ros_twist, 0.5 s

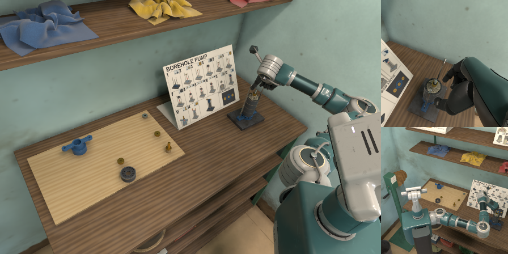R 135 -685 239, 26 -25 -93, -69 -72 0, 22, tips 15 21 124, 15 73 125, 6 43 74, -10 40 66, -21 39 59. Base. Camera 340 260 886, 4 -69 -72, -98 -18 12

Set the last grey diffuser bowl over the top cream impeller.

twist: {linear: {x: 0.151, y: 0.165, z: -0.055}, angular: {x: -0.06, y: -0.07, z: 0.15}}
gripper: {position: 0.046}
thumb: {thumb_x: 0.000, thumb_y: -0.018, thumb_z: 0.000}
index: {index_x: 0.000, index_y: 0.018, index_z: 0.000}
middle: {middle_x: 0.000, middle_y: 0.000, middle_z: 0.000}
ring: {ring_x: 0.000, ring_y: 0.000, ring_z: 0.000}
little: {little_x: 0.000, little_y: 0.000, little_z: 0.000}
cmd_vel: {linear: {x: 0.000, y: 0.000}, angular: {z: 0.000}}
